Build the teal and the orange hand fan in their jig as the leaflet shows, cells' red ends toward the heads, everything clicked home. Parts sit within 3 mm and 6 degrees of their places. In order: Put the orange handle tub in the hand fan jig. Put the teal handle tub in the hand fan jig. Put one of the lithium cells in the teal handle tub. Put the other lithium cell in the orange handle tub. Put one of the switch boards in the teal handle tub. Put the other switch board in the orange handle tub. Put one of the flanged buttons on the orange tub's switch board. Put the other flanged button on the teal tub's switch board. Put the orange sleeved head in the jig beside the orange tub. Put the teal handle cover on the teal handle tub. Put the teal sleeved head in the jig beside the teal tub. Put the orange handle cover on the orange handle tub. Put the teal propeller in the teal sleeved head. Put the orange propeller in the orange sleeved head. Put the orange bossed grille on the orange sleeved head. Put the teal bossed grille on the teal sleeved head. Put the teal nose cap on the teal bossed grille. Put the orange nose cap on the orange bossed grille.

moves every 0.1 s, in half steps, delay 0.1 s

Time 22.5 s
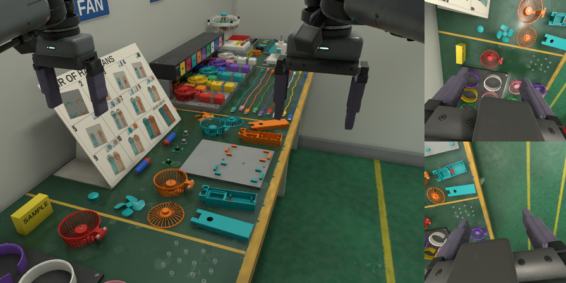C530 R533558368500600500594500465094e546510278 L432562392500600500594500465094e432515302

hold
B501499502
B504496507
B509492513
B514489520
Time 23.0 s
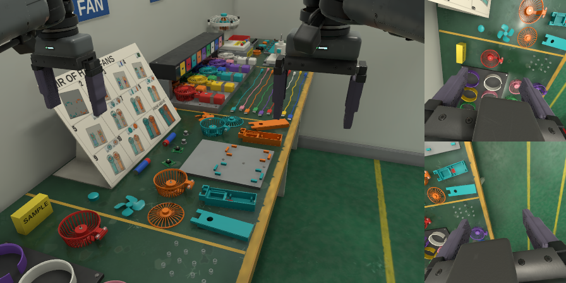C530 R532558369500600500594500466094e546510279 L431562392500600500594500466094e432515302

B518485526
B522481533
B526478539
B530475545
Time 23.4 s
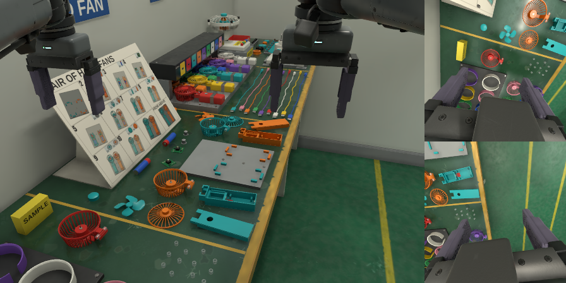C530 R533558378500600500597500474094e553510289 L429562392500600500597500474094e438515303

B534473550
B538470555
B541467560
B544465564
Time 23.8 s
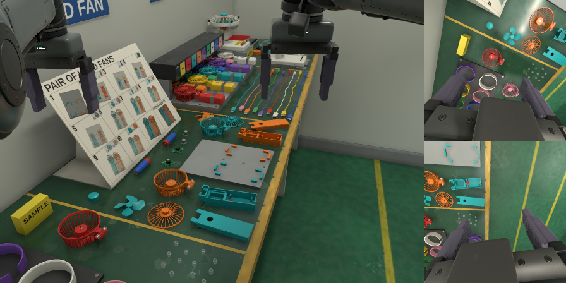C530 R530558394500600500600500490094e565510309 L426562392500600500600500490094e448515305

B547463568
B550462572
B552460575
B554459577
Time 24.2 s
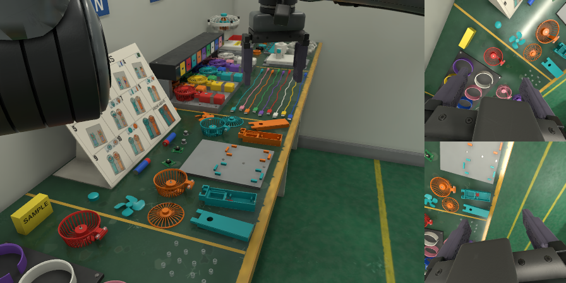C530 R523558416500600500599500512094e575510338 L422562391500600500599500512094e462515310

B555458579
B556457581
B557457582
B557456583
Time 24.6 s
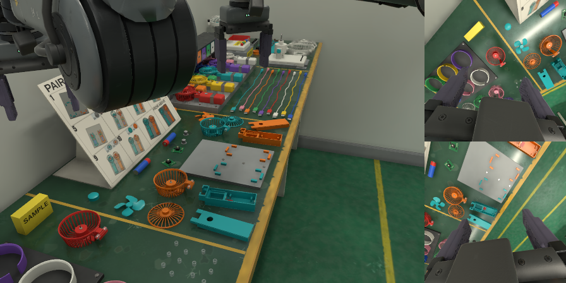C530 R510558437500600500593500536094e579510375 L418562388500600500593500536094e476515320

B557456582
B557457581
B556458580
B555458579
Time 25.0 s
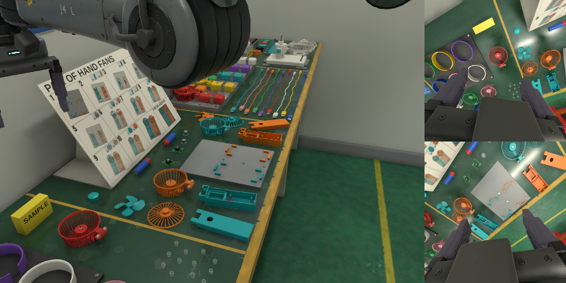C530 R490558455500600500581500558094e573510412 L414562385500600500581500558094e488515334

B553459577
B551461574
B549462570
B546464567
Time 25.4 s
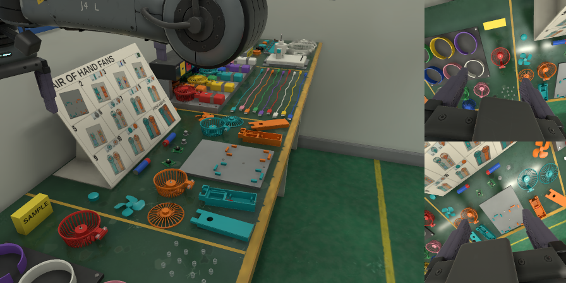C530 R469558467500600500565500576094e559510445 L411562381500600500565500576094e495515348

B543466563
B540469558
B536471553
B532474548
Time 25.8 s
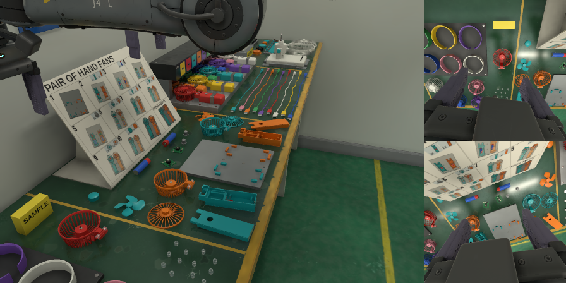C530 R450557473500600500550500587094e542510469 L409562377500600500550500587094e498515362

B528476543
B525479536
B521483530
B516487524
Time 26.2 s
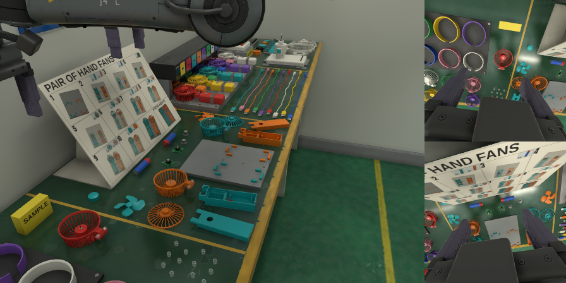C530 R437558475500600500538500592094e528510484 L409562375500600500538500592094e499515371

B511490518
B507494511
B503497505
hold
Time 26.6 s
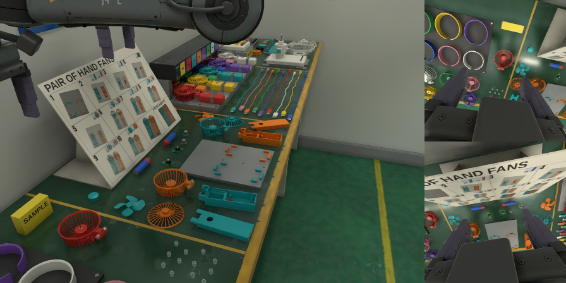C530 R432557475500600500534500594094e522510489 L409562374500600500534500594094e499515375

hold
hold
hold
R509506516500500500462 L514502514500500500462
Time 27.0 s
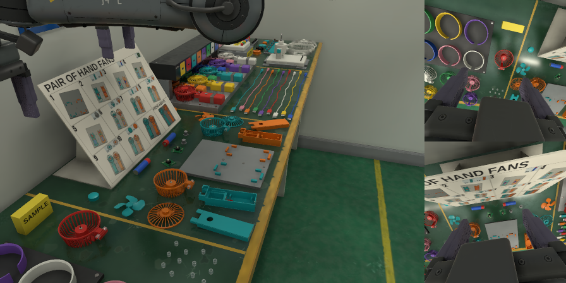C530 R432558475500600500534500594094e522510489 L409562373500600500534500594094e499515375

R521512534 L529504529
R534518550 L553508551
R538520556501500503500 L567510565501500503500
R544520552 L579512577
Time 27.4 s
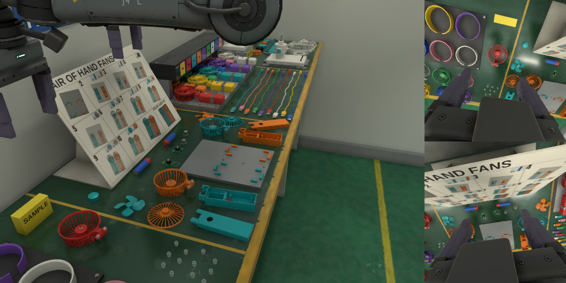C530 R438560483500600500534500594081e526512491 L417563382500600500534500594077e505516375

R548516541 L585512583501500503500
R555514530 L582510582501502503500
R564512523501500503500 L578510574503502503500
R572510518 L569508560
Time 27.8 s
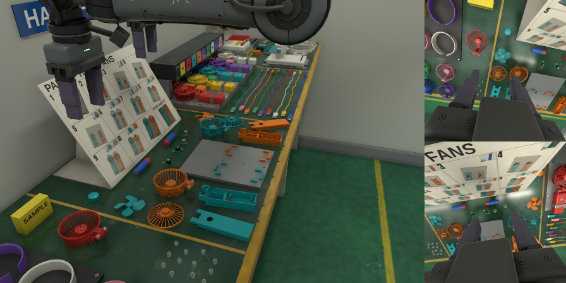C530 R449564491498600500534500594056e538515494 L436565399497600500535501594056e521515370

R581508513 L563508548501500503500
R587508504501500503500 L560506539501500503500
R600508499501502503500 L567506533
R612506495501502503500 L570506525502500501500
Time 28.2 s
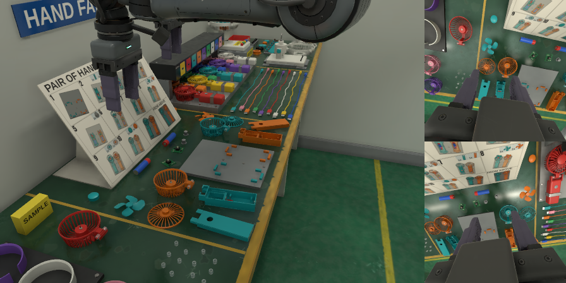C530 R468566493496600501534500594056e558516495 L450567409495600501534500594056e529512362

R620504491502500505500 L567506516501500503500
R623504488 L566504507501500503500
R623506488501500503500 L565504500
R622504490501502503500 L563502493502502501500
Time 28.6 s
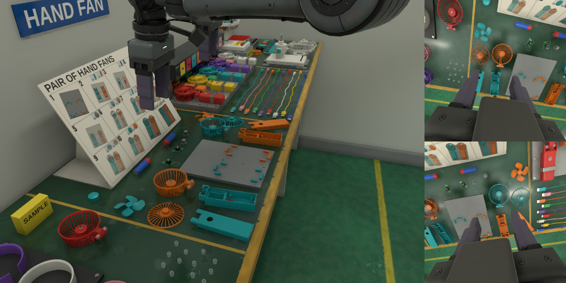C530 R495567491493600502535500594056e585509500 L466568412493600502534501594056e532508349

R624504491501502503500 L567502488501502503500
R621504488500500504500 L568502480501500503500
R615504485 L566500470
R610504490501500503500 L579500464501500503500
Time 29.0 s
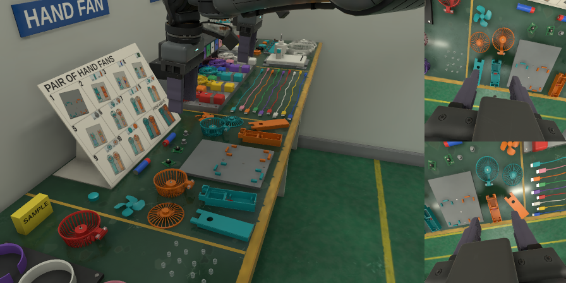C530 R522567488490599503535501594056e606491518 L480568408492600503535500594056e533500334

R602504493 L589500455503500503500e428436400
R582504494 L590500447e424446425
R562502495 L595500451502502501500e440466457
R532502500 L573500458e467478480
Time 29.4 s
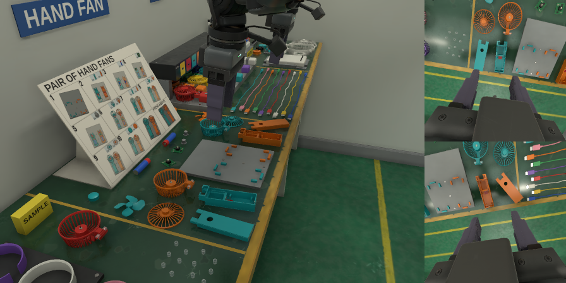C530 R542568486489599503536501593056e604479540 L500568398490599504535500594056e520488315

L549500470
L526500484
L510500496
R499500502502500501500
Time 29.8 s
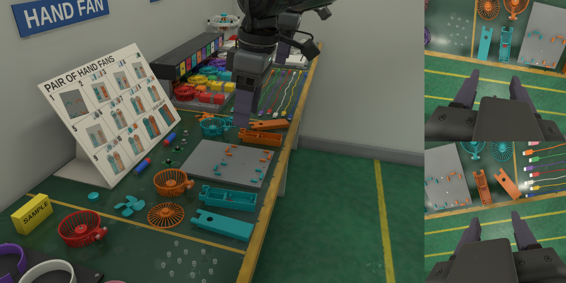C530 R545568486489599504535500594056e605477540 L509568392489599505536499593056e516484311

R500500500
hold
hold
R500508500e499506502 L500508500e499512504
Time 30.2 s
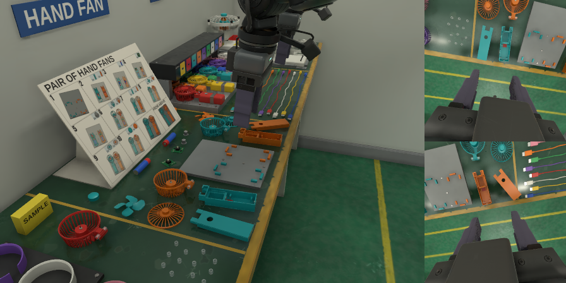C530 R545568486489599504535500594056e605478539 L509568392489599505536500593056e516484311

R500522500e499520502 L500524500e499528504
R499536502e499536502 L498536499e499540502
R500540500e499540502 L498540499e499544502
R500534500e500534500 L501534498e499536502
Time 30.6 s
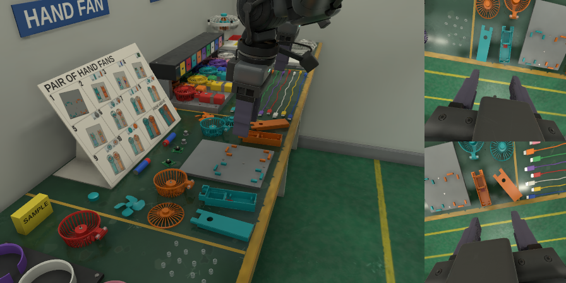C530 R545574486489599504535500594056e605482540 L509574393489599504536500593056e516489312

R500520500e500520500 L500520500e501522503
Re500506500 Le501508503
L500502500500500500500
hold
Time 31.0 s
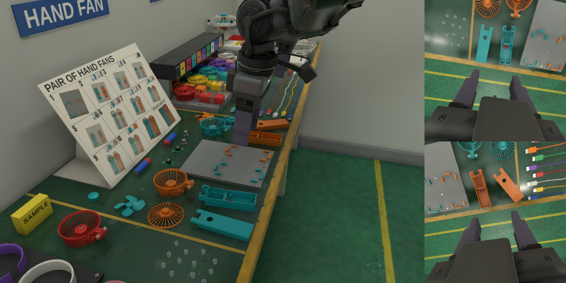C530 R545578486489599504535500594056e605488540 L509578393489599504536500593056e516495312

hold
hold
R495516496 L498516506500498500500
R490536492499500497500 L494534510498498499500
R481560488498498495500 L490558520497496497500
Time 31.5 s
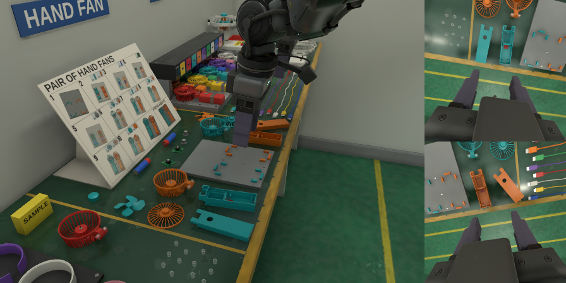C530 R544579486489599504535500594056e605488539 L509579393489599504535500594056e517495312

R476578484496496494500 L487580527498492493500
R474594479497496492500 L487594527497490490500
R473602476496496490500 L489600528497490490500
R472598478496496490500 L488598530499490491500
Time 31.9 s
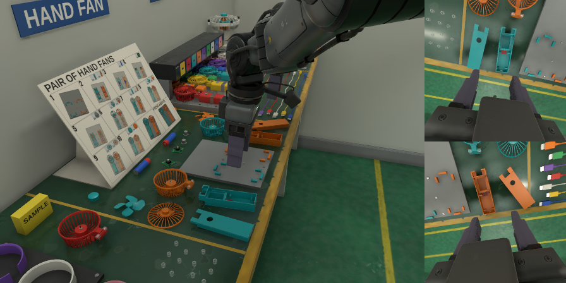C530 R539596482494600503533500594056e603497531 L506596398493600501530501595056e524501319

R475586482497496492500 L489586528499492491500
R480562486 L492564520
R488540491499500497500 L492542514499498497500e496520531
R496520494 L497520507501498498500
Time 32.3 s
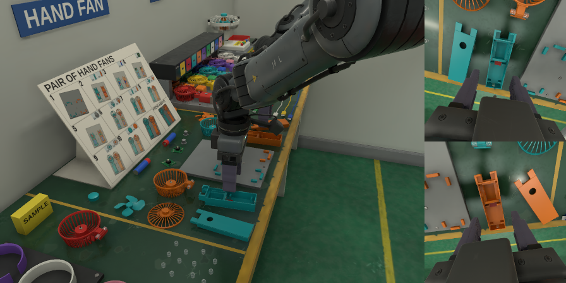C530 R534615478499600500531500595056e597508518 L504615404499600500525501597056e531510333

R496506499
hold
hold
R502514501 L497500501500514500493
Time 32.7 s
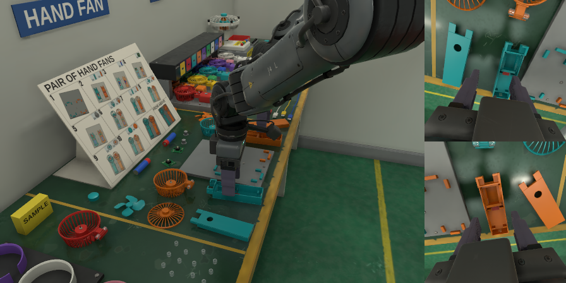C530 R533618478500600500531500595056e596509516 L504618405500600500524500597056e531511335

R502530501 L499500504500530500500
R500538500 L500500504500550500500
R500542500 L502500507500566500500
R500536500 L500500506500578500500
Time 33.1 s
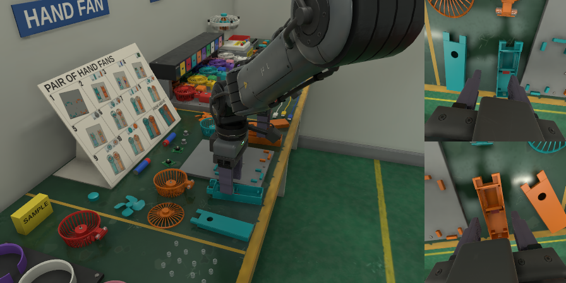C530 R533623478500600500531500595056e594511514 L504617406500600500545500589049e526512334

R500524500500498500477 L500500506500584500500
R500510500 L502500505500586500500
L503500508500586500500
R500500500 L502500507500584500500
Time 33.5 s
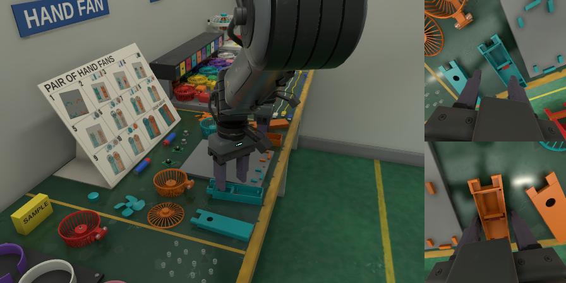C530 R533629478500600500530500595056e591513512 L504617407499600500589501545049e512512332

L500500504500586500500
L500500504500586500500
L502500505501586498500
L502500505499586497500
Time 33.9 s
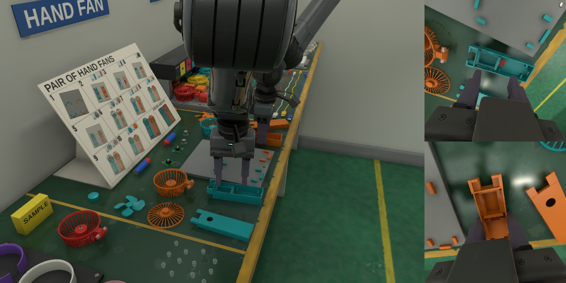C530 R533629478500600500530500595040e591513512 L504617408499600500598501480049e498512333

L500498504498586499500e440498521
R500500500500500500504 L502498507500586500500
L500500506500586500500
L502500507500584500500
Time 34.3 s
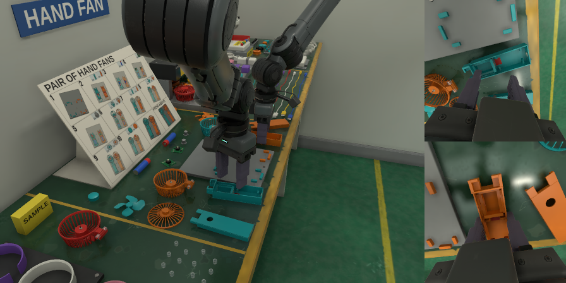C530 R533629478500600500530500595040e591513512 L505617409500600500564500424049e485512337

L502500507500584500500
L502500507500580500500
L502500507501572498500
L502500507501556498500
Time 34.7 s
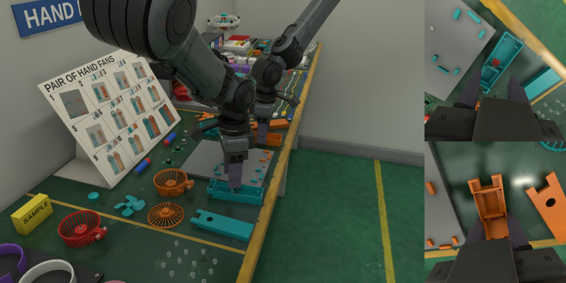C530 R533629478500600500530500595040e591513512 L505617411499600500505500400049e475511344

L500500504498536499500
L501500503500518500500
L502500501
hold
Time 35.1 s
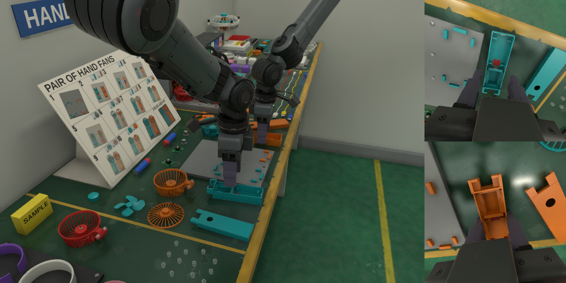C530 R533629478500600500530500595040e591513512 L505617412500600501475501403049e470510348

hold
L500500500500486500500
L503500499498470499500
L504500500498450499500
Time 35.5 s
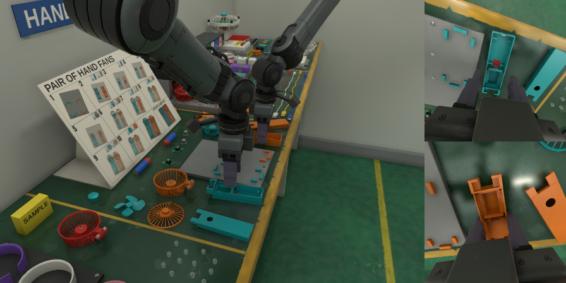C530 R533629478500600500530500595040e591513512 L505617412500600501479501402049e471510347

L503500499500434500500
L503500499502422501500
L503500499499416502500
L504500500500414500500
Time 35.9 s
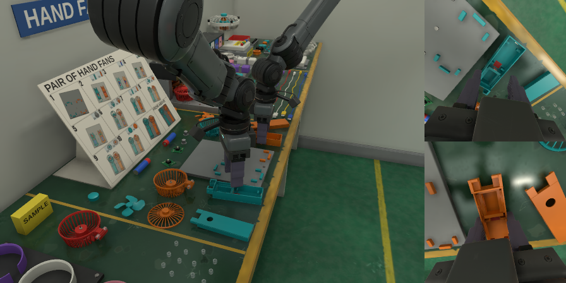C530 R533629478500600500530500595040e591513512 L506617412500600501526500404049e479512342

L504500501500414500500
L501500498500414500500
L502500501502414501500
L503500499499414502500
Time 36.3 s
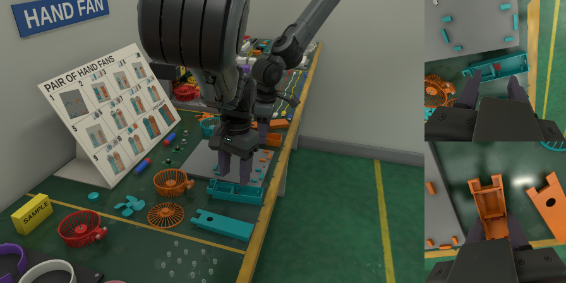C530 R533629478500600500530500595040e591513512 L507617411500600500580500441049e491513337

L504498500500414500500
L504500500500414500500
L501500498499416502500
L502500501499416502500
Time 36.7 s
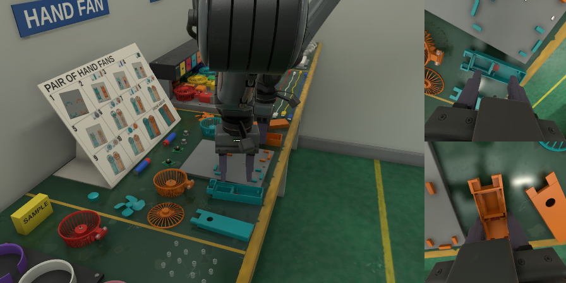C530 R533629478500600500530500595040e591513512 L507617411500600500600500503049e505514335

L502500501500414500500
L503500499500414500500
L503500499500416500500e555498509
L504500500502420501500
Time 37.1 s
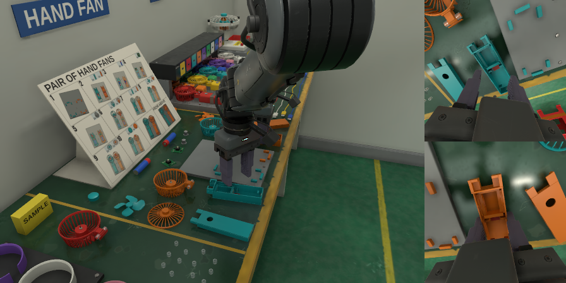C530 R533629478500600500530500595040e591513512 L508617411500600500576500565049e519514335

L503500499501428503500
L505500498499446502500
L502500501500464500500
L500500500500482500500
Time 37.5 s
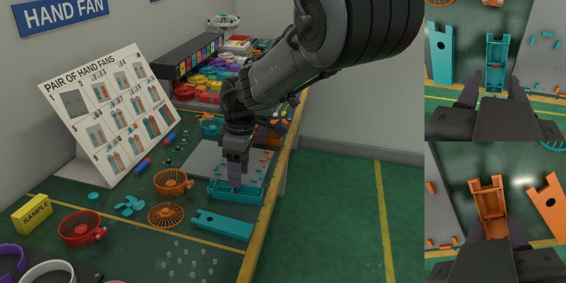C530 R533629478500600500530500595040e591513512 L509617411500600500532500595049e529513338

hold
hold
hold
L499514502
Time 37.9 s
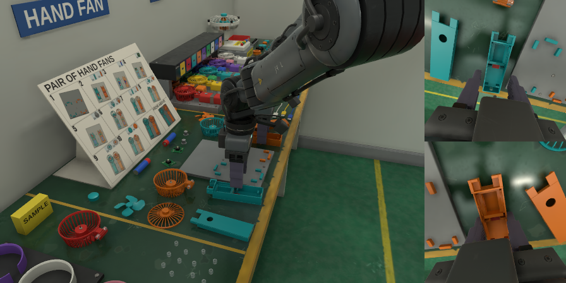C530 R533629478500600500530500595040e591513512 L509617411500600500525500597049e531513338

L499530502
L499540502
L498544499
L498536499
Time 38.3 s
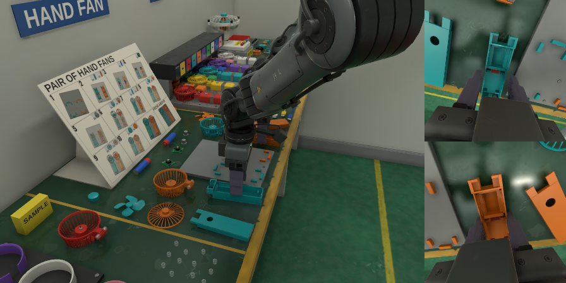C530 R533629478500600500530500595040e591513512 L509624411500600500525500597049e531515342

L500524500
L502512501
hold
hold
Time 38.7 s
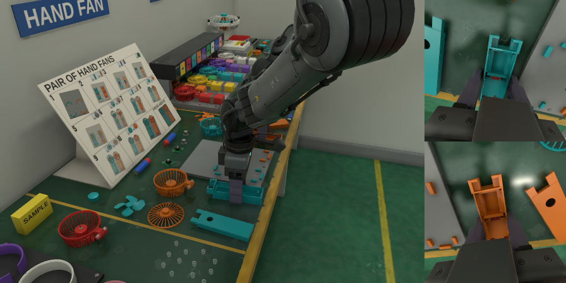C530 R533629478500600500530500595040e591513512 L509629411500600500525500597049e531516345

L500500500500500500484
hold
hold
hold
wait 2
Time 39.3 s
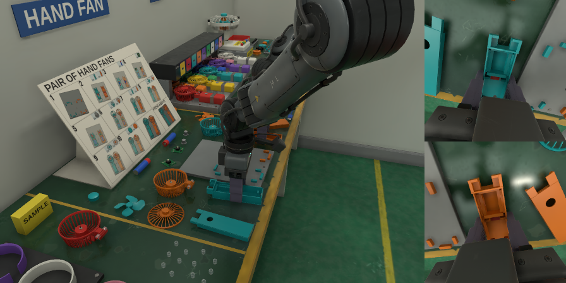C530 R533629478500600500530500595040e591513512 L509629411500600500525500597040e531516345

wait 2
L500486500500500500504
L499474502
L500474504
L502478512500502500500
